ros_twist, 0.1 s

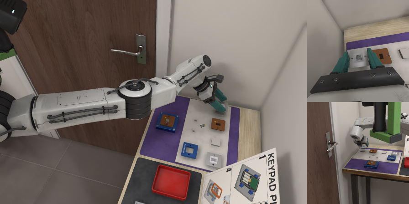R 1073 -204 63, 45 -60 -67, -80 -60 0, 55. Base. Camera 423 -547 829, 41 52 -75, 79 -62 0

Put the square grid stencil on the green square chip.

twist: {linear: {x: -0.196, y: 0.092, z: 0.023}, angular: {x: 0.00, y: 0.00, z: 0.00}}
gripper: {position: 0.049}
cmd_vel: {linear: {x: 0.000, y: 0.000}, angular: {z: 0.00}}
